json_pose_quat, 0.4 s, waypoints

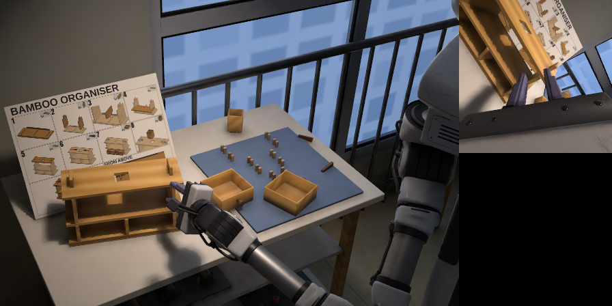R 737 226 160, 92 -32 -23, 6 -45 89, 30. Base. Camera -19 1070 1081, 47 -67 -58, -80 -60 3
{"arm": {"position": [0.737, 0.226, 0.160], "rotation": [0.420, 0.718, 0.312, 0.459], "gripper": 0.030}, "base": [0.000, 0.000, 0.000]}

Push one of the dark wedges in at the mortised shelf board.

{"arm": {"position": [0.701, 0.145, 0.165], "rotation": [0.306, 0.829, 0.157, 0.441]}}
